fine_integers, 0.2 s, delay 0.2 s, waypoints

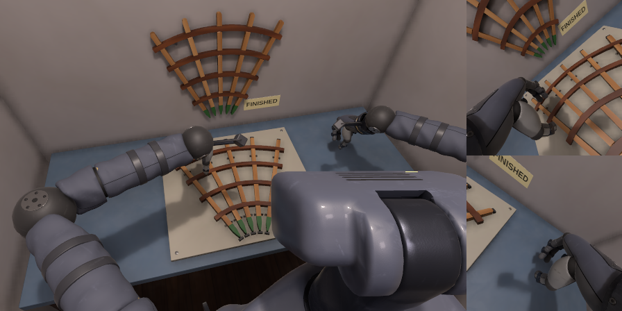R 500 -451 76, 0 0 -100, 97 -26 0, 24, tips 15 27 124, 23 66 125, 7 66 125, -10 40 66, -22 39 60. L 548 8 125, 0 0 -100, -97 26 0, 52, tips 15 -14 124, 23 -80 125, 6 -80 125, -10 -40 66, -22 -39 60. Base. Camera 15 158 796, 59 -27 -76, -39 -92 2
50029,-45082,7591,24912,19102,37,2379,1518,2744,12409,2322,6614,12493,664,6633,12505,-952,3994,6575,-2164,3925,5982,54848,798,12529,19095,-24920,56,5153,1479,-1367,12435,2327,-8014,12496,624,-8025,12540,-1001,-3986,6614,-2150,-3890,5953,0,0,0

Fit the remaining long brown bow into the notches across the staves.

49991,-45125,7514,25033,19014,-54,2348,1452,2792,12421,2319,6605,12493,667,6637,12507,-954,3986,6572,-2134,3942,5911,54860,1279,12858,18940,-25075,43,5174,1487,-1350,12435,2324,-8022,12493,619,-8051,12470,-1006,-3978,6532,-2078,-3901,5877,12,0,-8
